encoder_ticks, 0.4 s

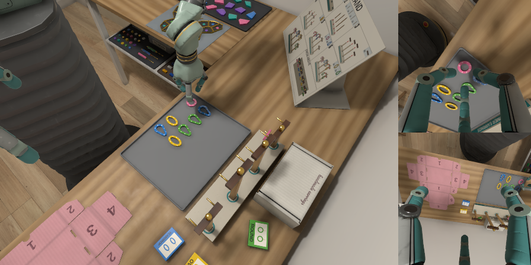R joints 106 10 -84 92 -116 122 132, 453 23 436, 0 0 -100, 0 100 0, 142, tips 0 -82 147, 71 41 147, -71 41 147. L joints 45 84 -91 125 73 -67 -20, 249 416 66, 0 0 -100, 2 100 0, 37, tips 0 27 147, 23 -13 146, -23 -13 147. Torso joints 497. Base. Camera 742 191 690, -46 23 -86, 50 87 -3
3254,2159,1095,3090,731,3433,3550,142,0,-82,147,71,41,147,-71,41,147,2556,2999,1007,3473,2875,1288,1817,37,0,27,147,23,-13,146,-23,-13,147,497,0,0,2048

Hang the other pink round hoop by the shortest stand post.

3255,2159,1095,3090,731,3433,3550,142,0,-82,147,71,41,147,-71,41,147,2520,2955,994,3415,2820,1337,1817,37,0,27,146,23,-13,146,-23,-13,147,497,0,0,2048
